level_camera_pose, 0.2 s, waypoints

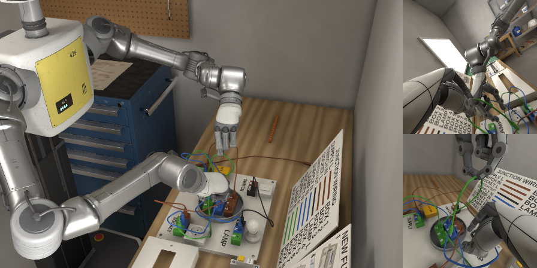R 4 824 893, -11 93 35, 95 0 30, 14, tips 15 29 134, 17 72 136, 7 47 80, -11 43 71. L 38 696 926, -4 94 -33, 13 34 93, 0, tips 19 -46 123, 20 -58 124, 7 -49 67, -11 -47 60. Base. Camera 966, -2 56 83, 100 3 0
R501706473489593535595500530014t500500500i500500500m500500500r500500500 L509674481496594467513534593000t500500500i500500500m500500500r500500500 B500500500

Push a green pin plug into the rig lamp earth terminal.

Rr500500499 L509674481496594466513534593000t502484492i502514492
